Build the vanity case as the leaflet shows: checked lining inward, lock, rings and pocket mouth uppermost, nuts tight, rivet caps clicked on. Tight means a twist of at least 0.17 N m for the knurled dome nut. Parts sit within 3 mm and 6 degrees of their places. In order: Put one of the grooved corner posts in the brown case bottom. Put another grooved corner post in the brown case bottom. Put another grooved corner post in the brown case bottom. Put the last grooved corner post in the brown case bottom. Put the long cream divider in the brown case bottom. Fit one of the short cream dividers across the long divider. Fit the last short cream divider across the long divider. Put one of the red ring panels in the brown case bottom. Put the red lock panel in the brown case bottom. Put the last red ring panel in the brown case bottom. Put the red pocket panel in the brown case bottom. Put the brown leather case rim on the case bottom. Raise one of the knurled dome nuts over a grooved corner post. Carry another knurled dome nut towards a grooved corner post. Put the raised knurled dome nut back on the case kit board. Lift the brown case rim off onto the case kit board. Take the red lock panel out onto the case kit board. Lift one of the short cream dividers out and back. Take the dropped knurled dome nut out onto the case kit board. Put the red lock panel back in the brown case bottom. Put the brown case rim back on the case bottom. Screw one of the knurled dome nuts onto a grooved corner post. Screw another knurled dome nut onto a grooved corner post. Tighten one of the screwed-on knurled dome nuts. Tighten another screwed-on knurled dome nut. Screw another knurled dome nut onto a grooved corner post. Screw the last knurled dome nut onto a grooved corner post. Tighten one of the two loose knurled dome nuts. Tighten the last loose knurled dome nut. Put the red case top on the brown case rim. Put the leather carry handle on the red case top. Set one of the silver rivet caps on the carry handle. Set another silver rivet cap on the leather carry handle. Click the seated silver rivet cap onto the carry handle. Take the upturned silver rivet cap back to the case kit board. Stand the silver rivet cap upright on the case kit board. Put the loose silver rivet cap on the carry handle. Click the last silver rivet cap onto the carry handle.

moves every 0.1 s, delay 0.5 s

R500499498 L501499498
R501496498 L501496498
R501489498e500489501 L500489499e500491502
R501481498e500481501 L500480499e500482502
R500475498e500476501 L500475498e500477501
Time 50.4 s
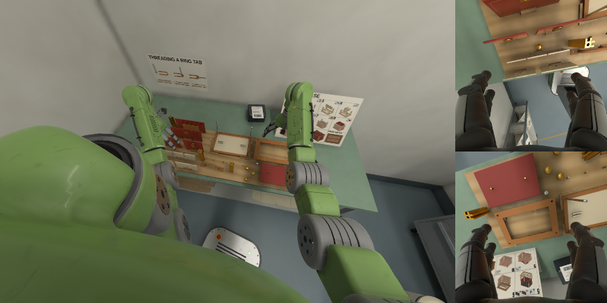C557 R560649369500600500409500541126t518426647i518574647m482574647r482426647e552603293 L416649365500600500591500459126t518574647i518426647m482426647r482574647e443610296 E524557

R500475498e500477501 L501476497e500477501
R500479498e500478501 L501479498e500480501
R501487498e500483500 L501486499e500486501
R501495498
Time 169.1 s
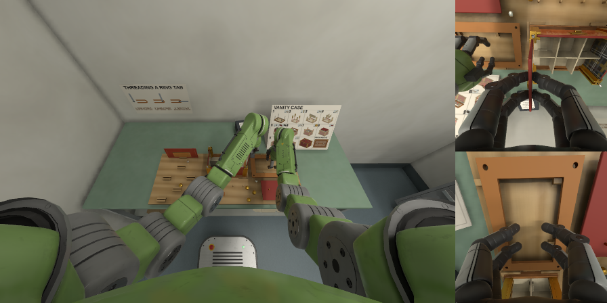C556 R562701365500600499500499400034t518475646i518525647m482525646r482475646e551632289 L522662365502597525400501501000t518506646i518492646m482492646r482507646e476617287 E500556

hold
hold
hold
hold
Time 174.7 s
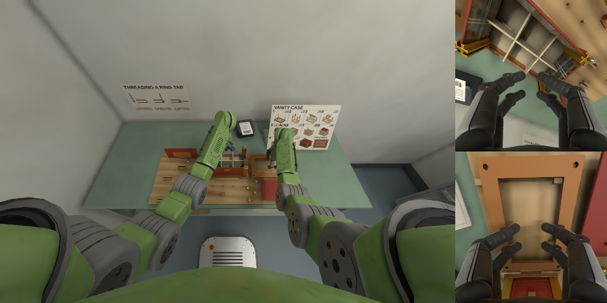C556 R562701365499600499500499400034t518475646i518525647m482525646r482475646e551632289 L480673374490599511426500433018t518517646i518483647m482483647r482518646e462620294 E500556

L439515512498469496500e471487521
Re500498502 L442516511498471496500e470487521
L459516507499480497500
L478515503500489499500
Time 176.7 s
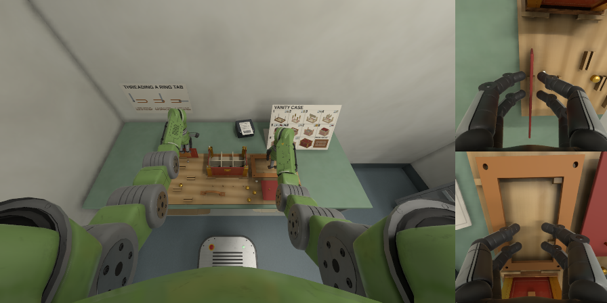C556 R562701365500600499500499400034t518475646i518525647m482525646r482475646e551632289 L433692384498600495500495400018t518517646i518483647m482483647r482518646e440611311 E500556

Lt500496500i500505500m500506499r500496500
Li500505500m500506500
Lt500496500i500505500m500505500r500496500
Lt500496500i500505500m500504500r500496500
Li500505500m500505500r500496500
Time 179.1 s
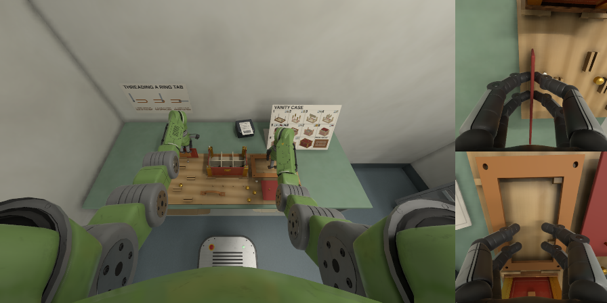C556 R562701365500600499500499400034t518475646i518525647m482525646r482475646e551632289 L433693384498600496500496400000t518508645i518494646m482494646r482508645e440611311 E500556

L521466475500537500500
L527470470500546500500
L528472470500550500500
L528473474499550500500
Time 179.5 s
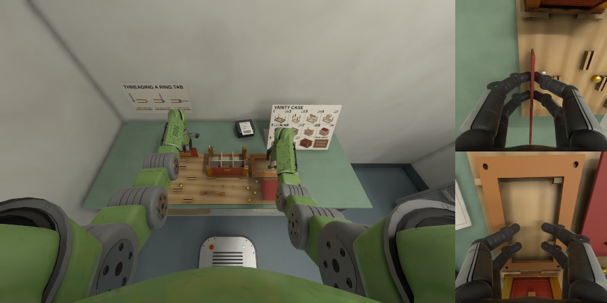C556 R562701365500600499500499400034t518475646i518525647m482525646r482475646e551632288 L434687383498600496495496400000t518508645i518494646m482494646r482508645e441613308 E500556

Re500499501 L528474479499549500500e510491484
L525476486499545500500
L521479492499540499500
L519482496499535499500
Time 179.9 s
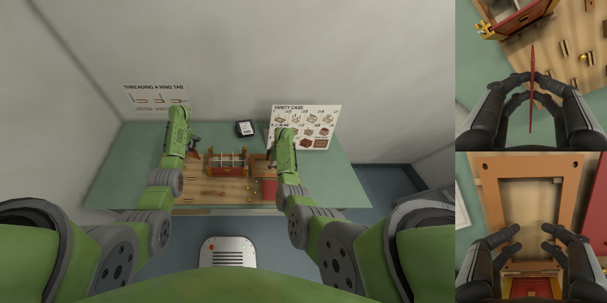C556 R562701365499600499500499400034t518475646i518525647m482525646r482475646e551632289 L444674372497600500438498421000t518508645i518494646m482494646r482508645e446619295 E500556

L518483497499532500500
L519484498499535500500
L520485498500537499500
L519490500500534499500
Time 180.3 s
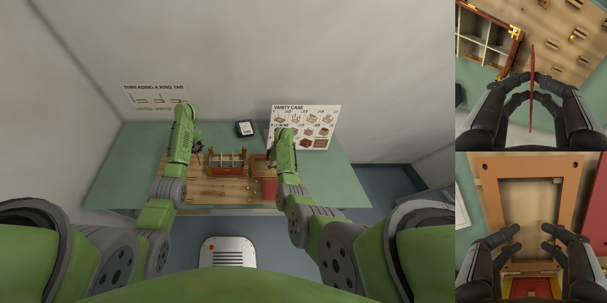C556 R562701365499600499500499400034t519475646i518525647m482525646r482475646e551632289 L454664366497600502403498475000t518508645i518494646m482494646r482508645e449616289 E500556

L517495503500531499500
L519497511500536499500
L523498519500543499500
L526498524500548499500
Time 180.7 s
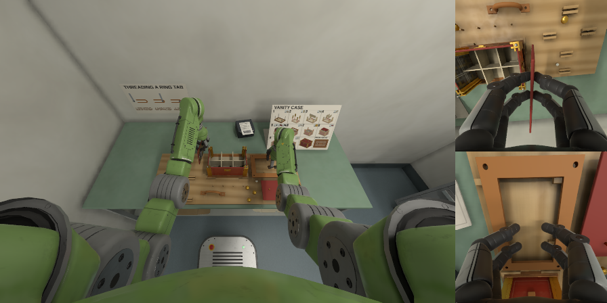C556 R562701365500600499500499400034t518475646i518525647m482525646r482475646e551632289 L462657366499600502403498526000t518508645i518494646m482494646r482508645e452611289 E500556

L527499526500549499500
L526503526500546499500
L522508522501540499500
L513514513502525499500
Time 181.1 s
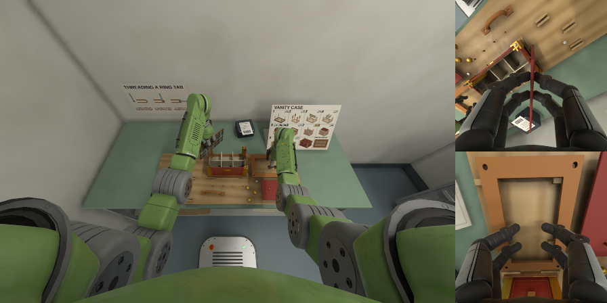C556 R562701365500600499500499400034t518475646i518525647m482525646r482475646e551632289 L471656371501600501431500573000t518508645i518494646m482494646r482508645e456606295 E500556

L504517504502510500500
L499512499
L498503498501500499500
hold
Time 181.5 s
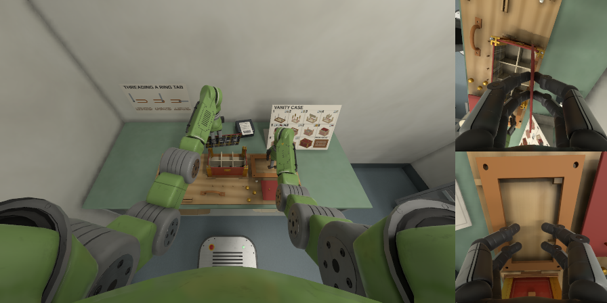C556 R562701365500600499500499400034t518475646i518525647m482525646r482475646e551632289 L482658381502600498491502600000t518508645i518494646m482494646r482508645e461598307 E500556

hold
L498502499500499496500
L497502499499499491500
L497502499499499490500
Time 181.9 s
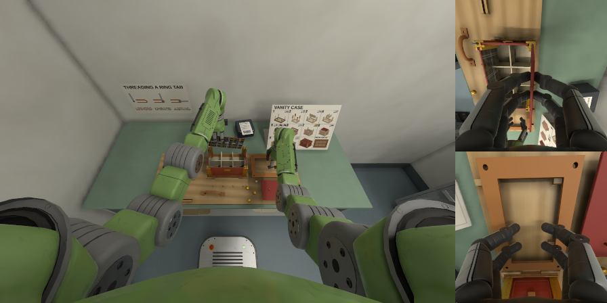C556 R562701365499600499500499400034t518475646i518525647m482525646r482475646e551632289 L483663383501600500501500600000t518508645i518494646m482494646r482508645e462599308 E500556

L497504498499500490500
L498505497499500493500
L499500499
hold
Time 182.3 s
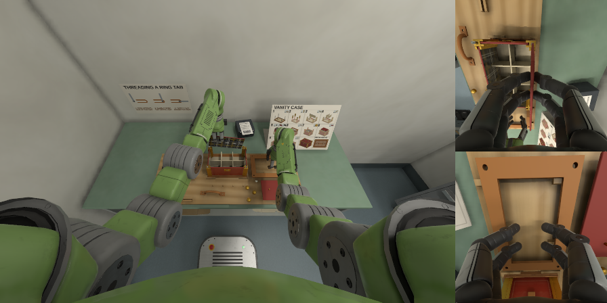C556 R562701365499600499500499400034t518475646i518525647m482525646r482475646e551632289 L483662383507600499500501600000t518508645i518494645m482494646r482508645e460599308 E500556

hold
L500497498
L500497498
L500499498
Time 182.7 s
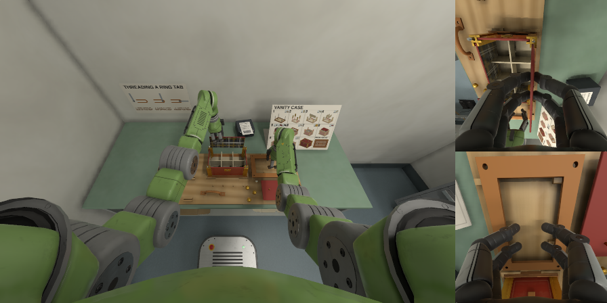C556 R562701365500600499500499400034t518475646i518525647m482525646r482475646e551632289 L483664383515599498500502600000t518508645i518494645m482494646r482508645e458601308 E500556

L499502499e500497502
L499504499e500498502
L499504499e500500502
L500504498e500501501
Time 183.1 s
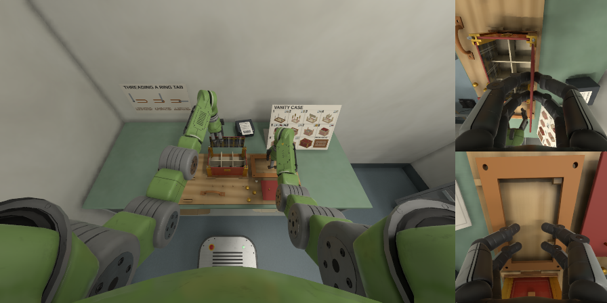C556 R562701365499600499500499400034t519475646i518525647m482525646r482475646e551632289 L483663383516599498500502600000t518508645i518494645m482494646r482508645e458601308 E500556

L500503498e500500501
Le500499502
L499500498
hold
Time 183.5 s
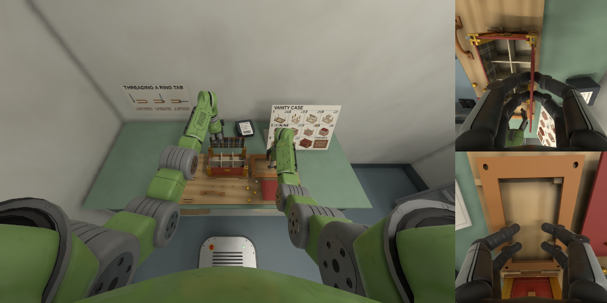C556 R562701365499600499500499400034t518475646i518525647m482525646r482475646e551632289 L483665383516599498500502600000t518508645i518494645m482494646r482508645e458601308 E500556

hold
hold
hold
L499499498
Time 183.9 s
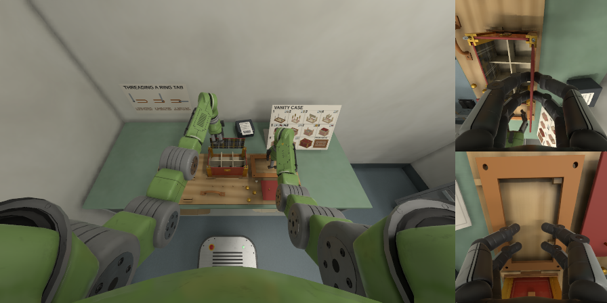C556 R562701365499600499500499400034t518475646i518525647m482525646r482475646e551632289 L484666383516599498500502600000t518508645i518494645m482494646r482508645e458601308 E500556

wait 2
L499499499
hold
L499502499
L499513498
L499526498
L499534498
L499536499
L499533498
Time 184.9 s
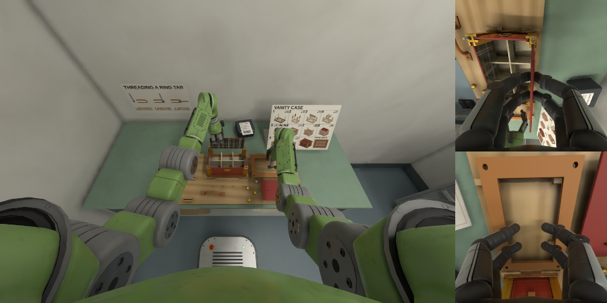C556 R562701365499600499500499400034t518475646i518525647m482525646r482475646e551632289 L483667383516599498500502600000t518508645i518494645m482494646r482508645e458601308 E500556

L499527498
L499519499
L499512499
L499505498
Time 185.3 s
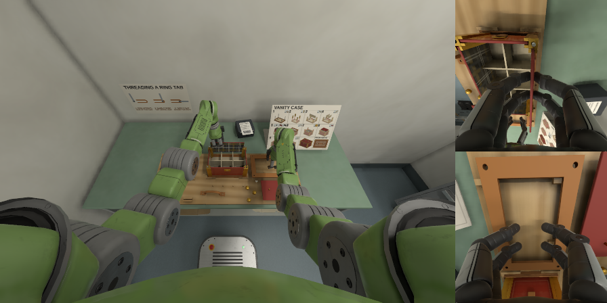C556 R562701365500600499500499400034t518475646i518525647m482525646r482475646e551632289 L483680383516599498500502600000t518508645i518494645m482494646r482508645e458605309 E500556

L500501498501500500500i500535476m500535476
hold
L499501498
hold
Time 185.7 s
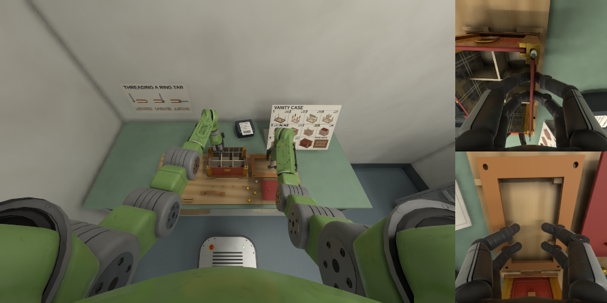C556 R562701365499600499500499400034t518475646i518525647m482525646r482475646e551632289 L483690383516599498500502600000t518508645i518494645m482494645r482508645e459606311 E500556

Ri500501500
Rt500488503i500512503m500512503r500488503
Rt500461501i500538501m500538501r500462501
Rt500440491i500560492m500562491r500438491
Rt500440481i500561482m500563481r500437481
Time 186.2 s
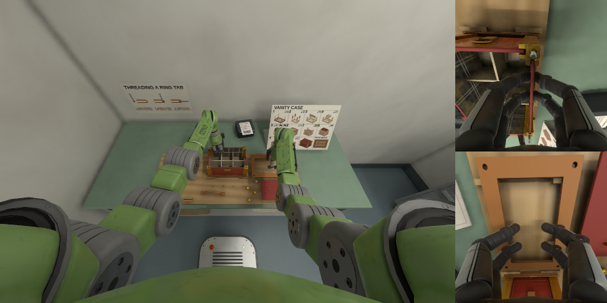C556 R562701365499600499500499400034t519475646i518525647m482525646r482475646e551632289 L483690384516599499500501600000t518508645i518494646m482494645r482508645e459607311 E500556

Rt500461481i500546480m500545480r500455480
Rt500481487i500524485m500523486
Rt500492493
Rt500494494
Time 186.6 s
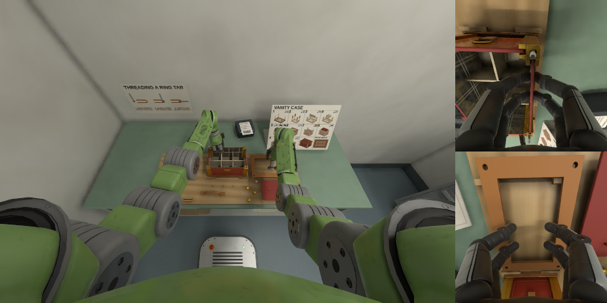C556 R562701365499600499500499400079t519451649i518546650m482546650r482454650e551632289 L483690383516599499500501600000t518508645i518494646m482494645r482508645e459607311 E500556

hold
Rt500502501i500498501m500498501r500502501 Lt500480488i500529482m500529482r500471482
Rt500505504i500494503m500494503r500505503 Lt500492497i500512495m500512495r500488495
R500499499501500499500i500494503m500495503r500505503 Lt500501500i500500501m500500501r500500501
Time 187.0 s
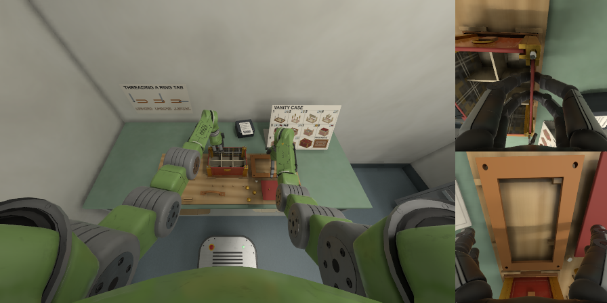C556 R562701365499600499500499400126t519402631i518601630m482601630r482399630e551632289 L483690383516599499500501600000t518508645i518494646m482494645r482508645e459607311 E500556

Rt500504503i500495502m500494503r500506503 L500500497t500501500i500499500m500499500r500501500
Ri500499501m500499501r500501501 Lt500502499i500499499m500499499r500501499
Rt500505504i500494504m500493505r500506504 Lt500502499i500498499m500498499r500501499
Rt500502502i500501500m500498501r500501501 L499498498t500505500i500494500m500494500r500505500
Rt500502501i500496502m500496502r500504502 L499485498t500507501i500490500m500490500r500507501
